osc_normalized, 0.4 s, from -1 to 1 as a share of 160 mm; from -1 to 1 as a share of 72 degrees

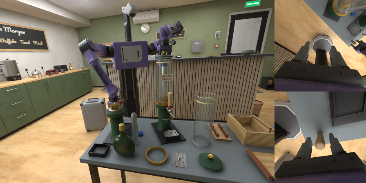R 400 -250 51, 0 1 -100, 85 -53 -1, 52. L 486 135 421, 0 -1 -100, 0 -100 1, 60. Base. Camera 1296 -340 498, -91 29 -29, 32 95 -7

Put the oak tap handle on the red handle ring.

[0.002, 0.001, -0.013, 0.000, 0.000, 0.000, -0.11, 0.000, 0.000, 0.000, 0.000, 0.000, 0.000, -0.29, 0.000, 0.000, 0.000]
